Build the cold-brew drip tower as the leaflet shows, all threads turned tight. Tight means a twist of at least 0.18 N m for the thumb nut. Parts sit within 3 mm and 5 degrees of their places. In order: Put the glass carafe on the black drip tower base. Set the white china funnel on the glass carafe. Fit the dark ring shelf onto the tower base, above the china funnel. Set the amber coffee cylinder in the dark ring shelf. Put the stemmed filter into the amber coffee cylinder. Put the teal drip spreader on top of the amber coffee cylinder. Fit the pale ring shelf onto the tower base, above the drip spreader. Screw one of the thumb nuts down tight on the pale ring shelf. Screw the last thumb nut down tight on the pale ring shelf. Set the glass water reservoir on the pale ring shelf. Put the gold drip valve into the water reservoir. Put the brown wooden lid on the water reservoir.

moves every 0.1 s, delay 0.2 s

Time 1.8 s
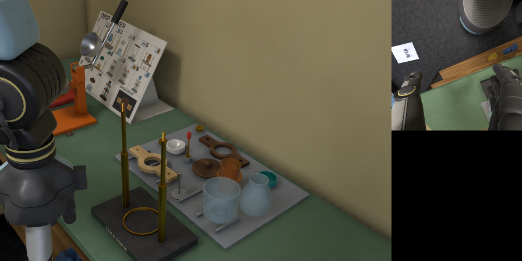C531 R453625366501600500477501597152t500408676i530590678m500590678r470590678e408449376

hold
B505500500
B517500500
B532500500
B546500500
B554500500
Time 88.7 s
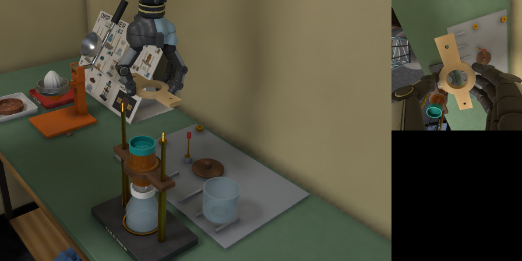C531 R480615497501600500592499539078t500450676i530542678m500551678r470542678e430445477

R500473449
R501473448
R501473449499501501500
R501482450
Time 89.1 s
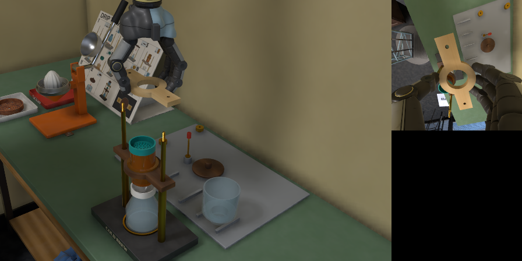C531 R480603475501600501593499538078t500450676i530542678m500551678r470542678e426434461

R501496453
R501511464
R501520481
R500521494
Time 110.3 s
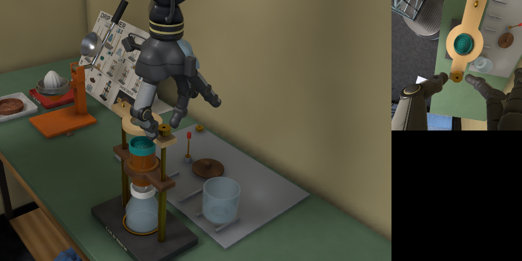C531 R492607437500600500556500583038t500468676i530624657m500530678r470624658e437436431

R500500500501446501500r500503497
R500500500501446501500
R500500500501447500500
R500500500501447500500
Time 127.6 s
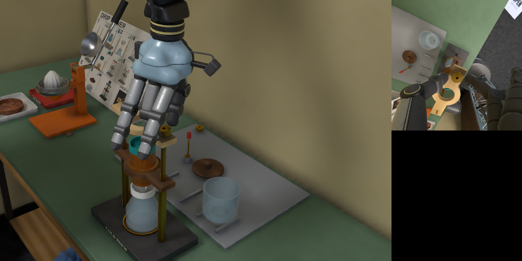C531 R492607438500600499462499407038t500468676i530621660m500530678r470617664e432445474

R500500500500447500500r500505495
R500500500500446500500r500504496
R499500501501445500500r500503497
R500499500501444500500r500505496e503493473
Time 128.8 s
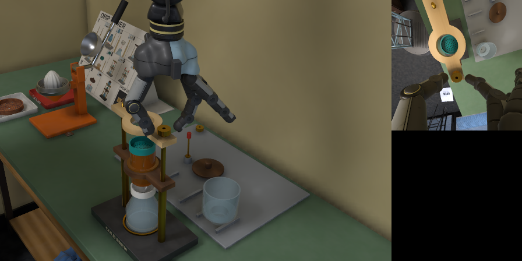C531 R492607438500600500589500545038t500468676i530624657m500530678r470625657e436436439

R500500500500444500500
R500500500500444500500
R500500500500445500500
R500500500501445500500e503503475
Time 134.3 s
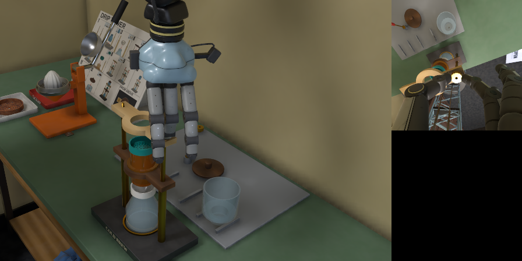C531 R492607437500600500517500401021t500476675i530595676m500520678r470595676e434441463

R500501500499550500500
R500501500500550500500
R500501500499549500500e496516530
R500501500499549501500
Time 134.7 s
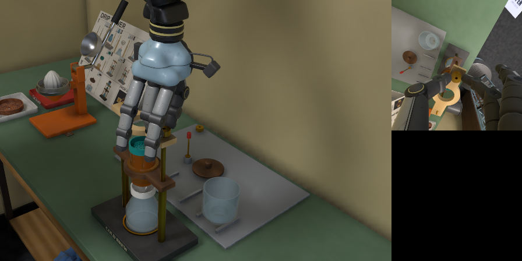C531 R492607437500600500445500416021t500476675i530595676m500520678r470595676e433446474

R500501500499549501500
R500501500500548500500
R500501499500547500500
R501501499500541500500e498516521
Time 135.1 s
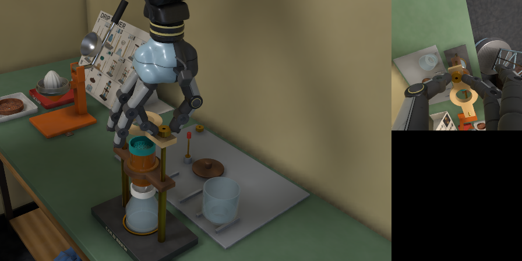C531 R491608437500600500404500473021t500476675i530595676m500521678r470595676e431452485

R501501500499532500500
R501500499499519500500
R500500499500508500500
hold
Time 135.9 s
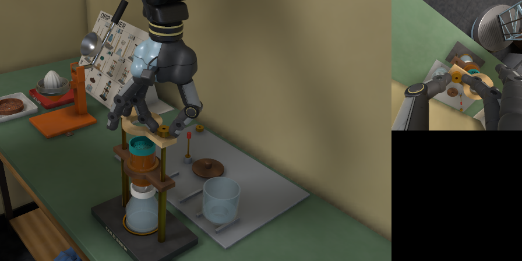C531 R491607437500600500405500530021t500477675i530595676m500521678r470595676e430458494

R500500500500495500500
R500500500500479500500t500498500m500500499
R500499500500463500500t500498500
R500499499500455500500t500495500m500504500
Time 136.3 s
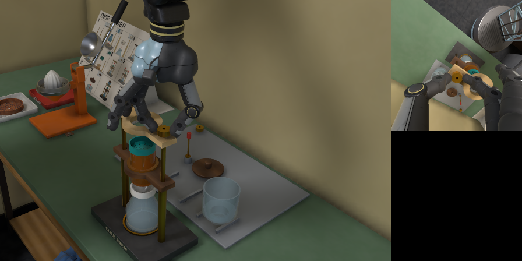C531 R492608437500600500403500526024t500476675i530595676m500523678r470595676e430458494

R500499499500453500500t500494500i500513493m500507500r500513493e503485479
R500500500501452500500i500520489r500519489
R500500501501451500500m500504500r500523485
R499499500500451500500t500498500i500515490m500501500r500516489
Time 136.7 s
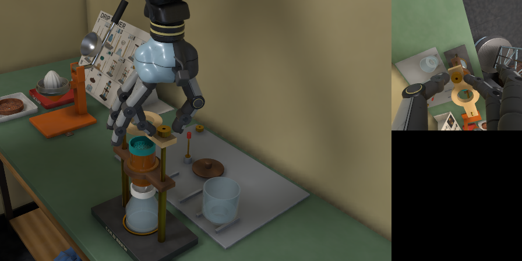C531 R492607437500600500407500462033t500471676i530600673m500528678r470600674e431452486

R500499500500451500500i500512491r500512491e502487477
R499500500501450500500i500510492r500507494
R500500500501449500500r500504496
R500499499501449500500
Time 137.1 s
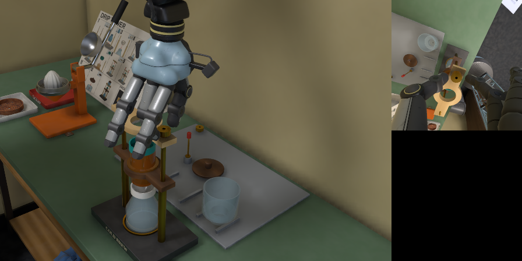C531 R492607437500600499455499410038t500469676i530620661m500530678r470621660e432446476

R500499500501448500500r500502499
R500500501501446500500
R500500500500446500500e504492475
R500500499500446500500
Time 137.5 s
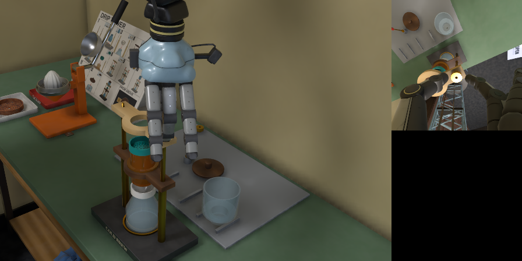C531 R492607437500600500530500404038t500468676i530624657m500530678r470625657e434441464

R499500500501446500500
R499501500501446500500
R500501499501454500500
R500501500501466500500
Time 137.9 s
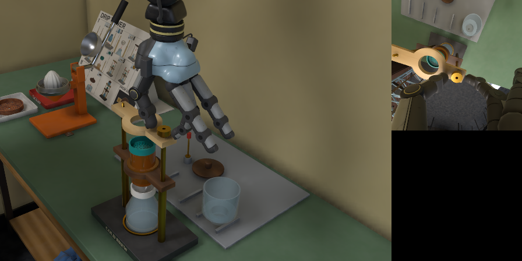C531 R491607437500600500589500454038t500468676i530624657m500530678r470625657e435438452

R500500500500481500500
R500500500500493500500
hold
hold
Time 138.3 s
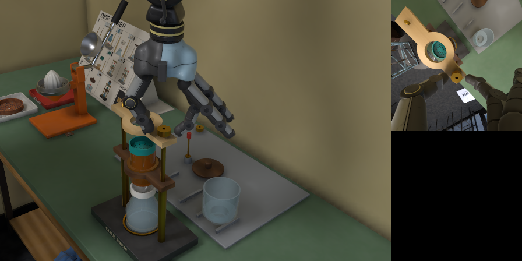C531 R492608437500600500600500496038t500468676i530624657m500530678r470625657e436437445

Rm500499500
Rt500504500m500496500
Rm500495500
Rt500504500m500495500
Rt500504500m500495500
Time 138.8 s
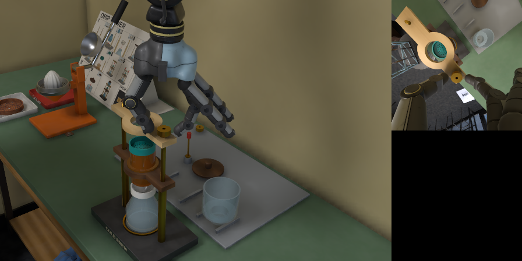C531 R492608437500600500600500496035t500470676i530624657m500528678r470625657e436437444

Rt500504500m500495500
Rt500504500m500495500
Rt500504500m500495500
Rt500504500m500501500
Rt500505498i500498501m500490496r500499501
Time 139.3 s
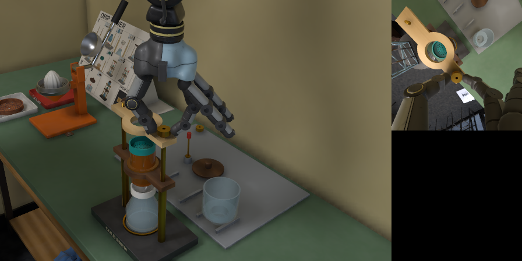C531 R492608437500600500600500496023t500475676i530624657m500522678r470625657e436437444

Rt500513495i500494505m500478491r500495504
Rt500520491i500493506m500466484r500492506
R500500500500501500500i500492506m500468485r500492506
R500500501500510500500t500520492i500492506m500468485r500492506
R500501501500522500500i500492506r500492506e498503515
R500501501500529500500i500492505r500492505
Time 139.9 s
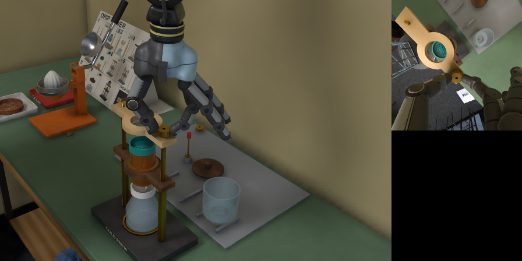C531 R492608437500600500600500495019t500477675i530618663m500520677r470617663e437437444

R500501501500530500500i500492505r500492505
R500501500500529500500i500492505r500492505
R500501501499527500500i500492505r500492505
R500501501499526500500i500492505r500492505
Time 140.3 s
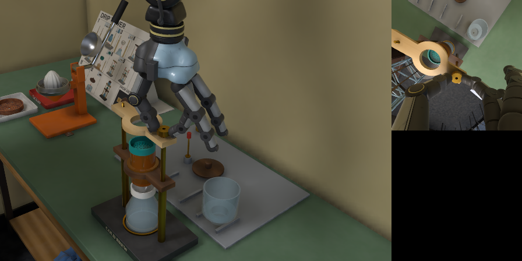C531 R492608437500600500592500460019t500478675i530608669m500520677r470608669e436438450

R500501501500526500500i500494503r500492504
R500501500500525500500
R500501501500525500500
R500501501500525500500i500497501r500497501
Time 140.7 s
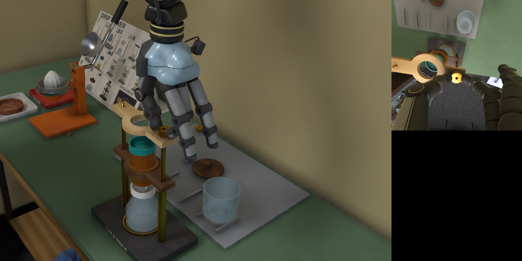C531 R492608437500600500569500428019t500478675i530599675m500520677r470599674e435439456

R500501500500526500500
R500501500499526500500
R500501501499525500500
R500501500500525500500
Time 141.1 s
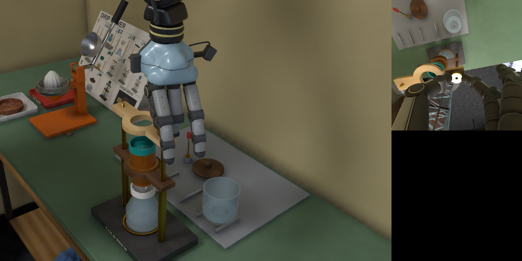C531 R491608437500600500539500408019t500478675i530596676m500520677r470595676e435441461

R500501500500526500500
R501501500500526500500
R501501500499525500500
R500501500500525500500
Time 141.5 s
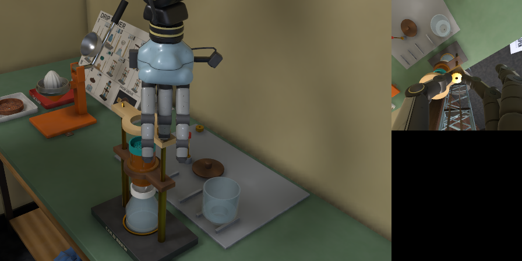C531 R491608437500600500503500400019t500478675i530595676m500520677r470594676e434443466

R500501500500525500500e498508517
R501501500500526500500
R501501500499526500500
R500501500499526500500
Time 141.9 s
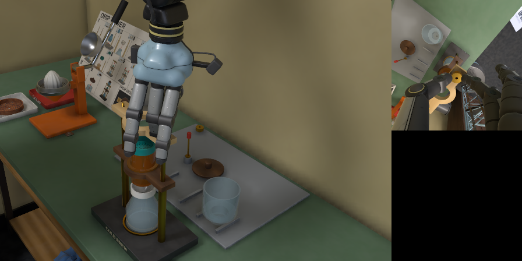C531 R491608437500600500467500405019t500478675i530595676m500520677r470594676e433445472

R501501500500526500500
R501501499500525500500
R501501499500526500500
R500501500500526500500
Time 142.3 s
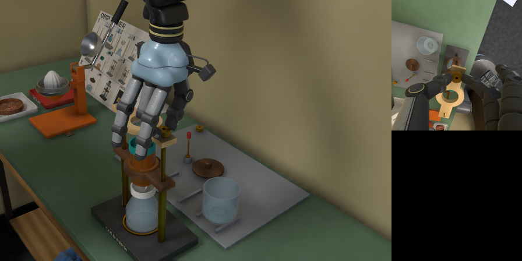C531 R491608438500600500435500424019t500478675i530595676m500520677r470594676e432448478

R500501500500526500500
R500501500500521501500
R500501500500514501500
R500501499499510500500
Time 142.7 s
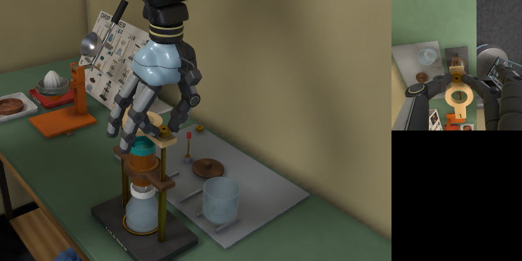C531 R491608437500600500413501452019t500478675i530595676m500520678r470594676e432451483

R500500500500499500500
hold
hold
hold
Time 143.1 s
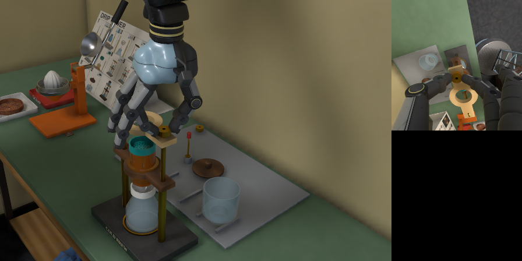C531 R491608438500600500408500461019t500478675i530595676m500520678r470594676e431452485

hold
R500500500500503500500t500517493m500472487
R500500500500504500500t500507498m500488496
Rt500499500m500500501
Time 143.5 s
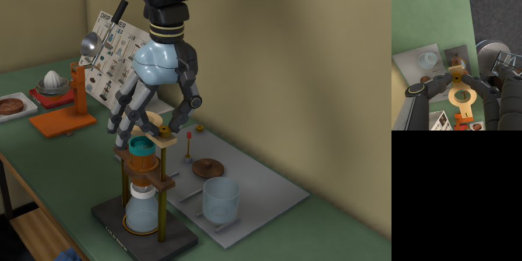C531 R491608437500600500409500459019t500478675i530595676m500520678r470594676e431451484

Rm500501500
Rt500499500
R500499500m500500499
R500491500500499500500t500498500m500501500
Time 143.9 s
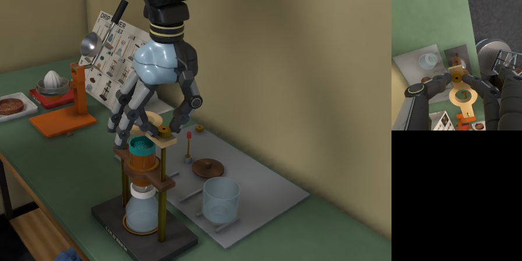C531 R491608438500600500407500462023t500476675i530595676m500523679r470594676e431452485

R500482501500497500500t500493500i500507497m500506499r500507497
R500473507500491500500t500489500i500516491m500510499r500518490
R501470515500484500500t500488501i500517490m500512500r500520489
R502479525500473500500i500516490m500508500r500519488
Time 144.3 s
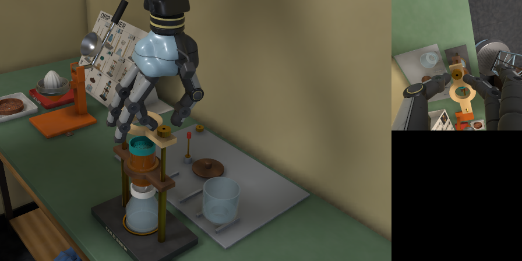C531 R492603438500600500409500459029t500473675i530598675m500525678r470597675e429449484

R502491533500463500500i500514490r500514489
R503498537500458501500t500498500i500512491r500510492
R504500539500457500500i500508493e493496500
R503501540501457500500r500504497e495497500
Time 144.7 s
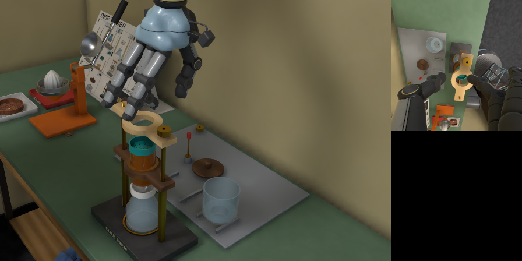C531 R492595449500600500434500425049t500463676i530618663m500535678r470619662e421442483

R502501539501457500500i500502498
R503503537501457500500
R503505537501458500500
R503507537501458500500
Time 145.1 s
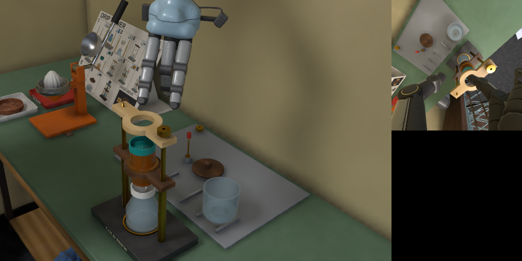C531 R494596466499600500492500400049t500463676i530624657m500535678r470625657e419441483

R503508537501458500500
R503510535501457500500
R503511535501457500500
R502513534501458500500
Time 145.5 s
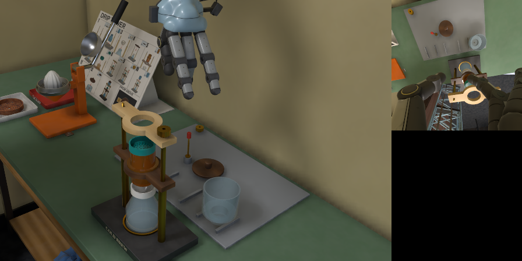C531 R496599481499600499552500414049t500463676i530625657m500535678r470625657e420442482

R502515535501458499500
R502517534501458499500
R503519533501457500500
R503519533500457500500
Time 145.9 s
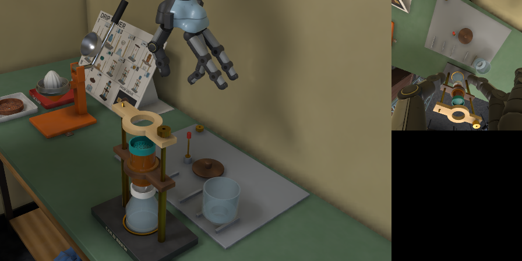C531 R497605496500600499592500461049t500463676i530625657m500535678r470625657e425445482

R503520533500458500500
R502519534500458500500e513518509
R502519533499458499500
R502519534498457498500
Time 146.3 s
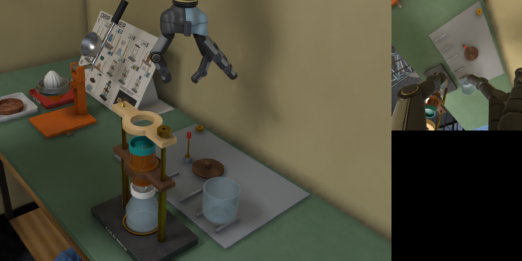C531 R499613510500600498597500523049t500463676i530625657m500535678r470625657e432452484

R502520534498457497500
R502520533498458496500
R502520532498458495500
R501519533498458494500
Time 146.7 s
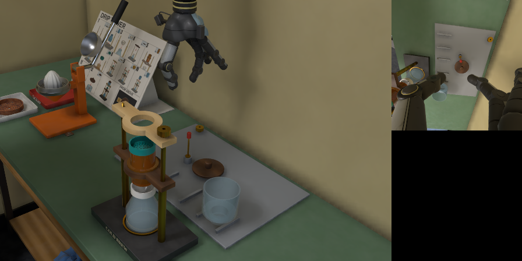C531 R500621524504600496565500576049t500463676i530625657m500535678r470625657e436460489

R501520533499457494500
R502520533500457494500
R503521530501458494500
R504521529503458494500
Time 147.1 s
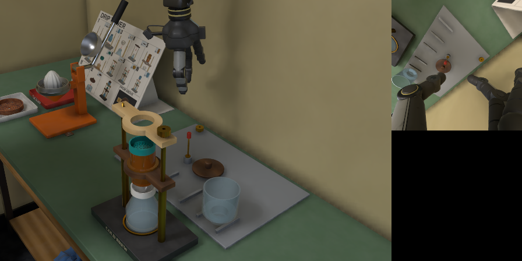C531 R501630538514599499508500600049t500463676i530625657m500535678r470625657e438467494

R504522527503457495500
R506524525504457495500
R509526524504461496500
R511534526504475497500
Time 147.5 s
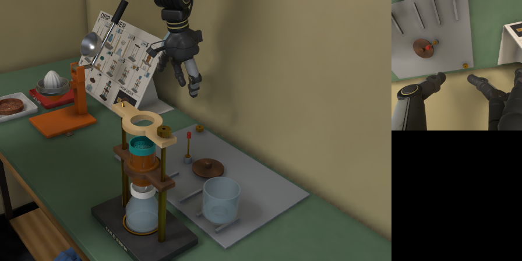C531 R503639551519598511448500585049t500463676i530625657m500535678r470625657e445476493

R514541528504491498500
R515546526
R516544522
R514536513
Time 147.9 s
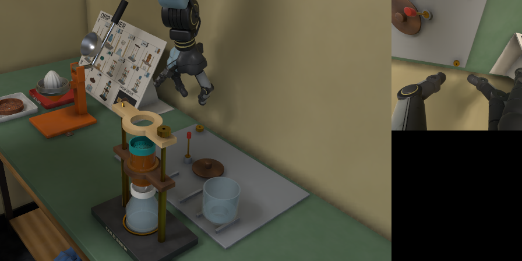C531 R508654562518596520424500566049t500463676i530625657m500535678r470625657e456492490

R511526508
R507515505
R504509503
R502505501
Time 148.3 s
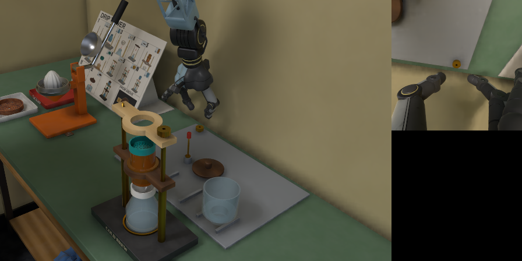C531 R514668568518596521425500566049t500463676i530625657m500535678r470625657e460510494

hold
hold
R500500500
hold
hold
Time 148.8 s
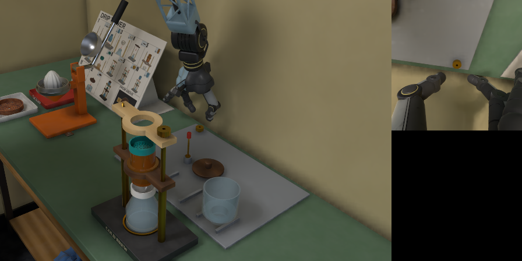C531 R514669569518596521425500566049t500463676i530625657m500535678r470625657e460513494

hold
R500506499t500504500m500497500
R500513499t500505500m500496500
R500521499m500496500
R500524500m500497500
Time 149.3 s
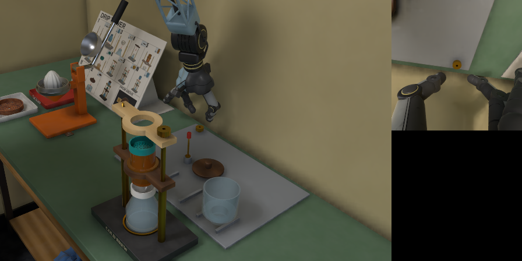C531 R514671569518596521425500566047t500464676i530625657m500534678r470625657e460514495

R500521499t500508498i500495504m500489497r500497502
R500516499t500501500i500501500m500500501r500500499
R500511499m500501501
R500509500
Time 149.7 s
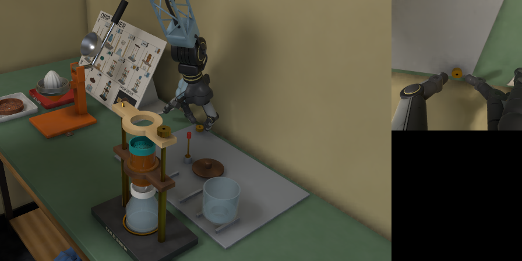C531 R514680568518596521425500566034t500470675i530623658m500527677r470622659e460522496

R500505500r500505496
hold
Rt500499500
Rr500504496
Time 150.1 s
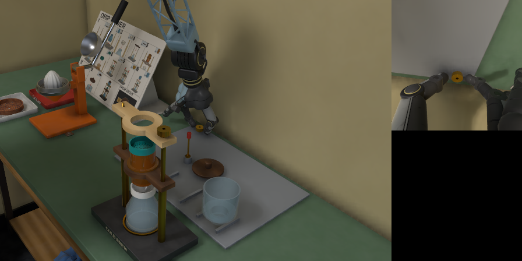C531 R515683569518596521425500566038t500469676i530625656m500530678r470620661e460525496

Rt500501500m500498500r500502498
Rt500504500m500495500
hold
R500501500t500504500m500495500
Rt500505500m500495500
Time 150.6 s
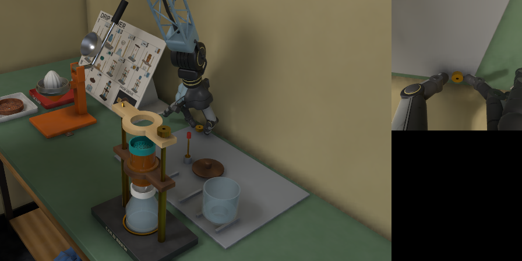C531 R515683568518596521425500566034t500470676i530625656m500527678r470622659e460525496

Rm500495500
Rt500505500m500495500
Rt500505500m500500499
Rt500501499m500498499
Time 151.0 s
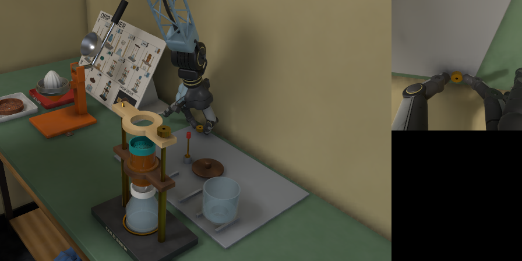C531 R515683568518596521425500567027t500472676i530625656m500523678r470622660e460525496

Rt500504499i500497503m500493498r500501499
Rt500507497i500493506m500488496r500497502
Rt500509497m500487495r500493505
R499501500i500493506m500489496r500492506
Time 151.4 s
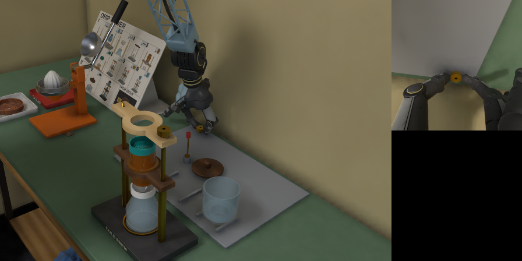C531 R515683568519596521425500567024t500473676i530624657m500520678r470621660e460525496

R497497499i500492506r500495504
R494493496i500492506r500498501
R488493490t500507498i500492506m500491497
R484496485t500505499i500492505m500495499r500499500
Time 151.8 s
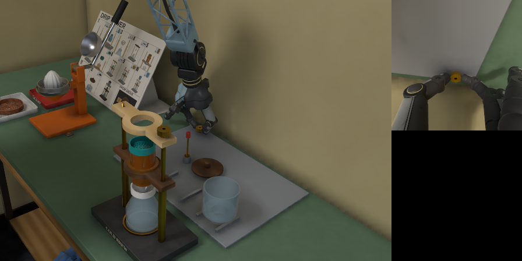C531 R514683568518596521425500566021t500474675i530615665m500519677r470609670e460525496

R483500485t500504499i500495503m500497499r500498501
R488501489i500500499m500496499r500497502
R493504493i500499500
R498506497t500503499i500498501
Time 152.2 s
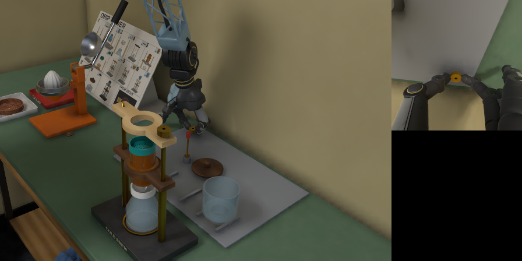C531 R508681563518596521425500566023t500474675i530606671m500520678r470608670e459518497

Rr500500499
R500502500
hold
Rr500499500
